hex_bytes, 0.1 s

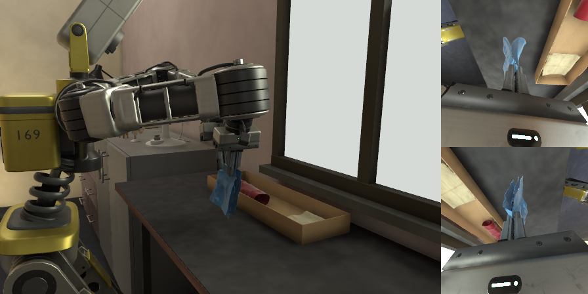R 34 237 936, -8 96 27, -93 3 -36, 3. L 10 237 1002, 10 96 -25, 96 -2 29, 4. Base. Camera 414, 0 18 98, 100 -1 0

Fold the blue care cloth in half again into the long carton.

7B876A85785F806790F4487787A81D76880A7D8F37800800800
